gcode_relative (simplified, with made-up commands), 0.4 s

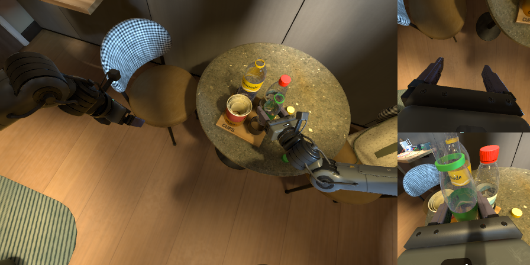R 488 -314 957, 95 9 -31, 9 -100 -1, 56. L 524 175 1001, 22 -21 -95, -70 -72 0, 91. Base. Camera 215 -10 1541, 36 -6 -93, -17 -99 0

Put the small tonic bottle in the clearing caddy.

T1 G91 G1 X0.6 Y2.9 Z-15.8 A0.0 B-0.2 C0.1 S54.6
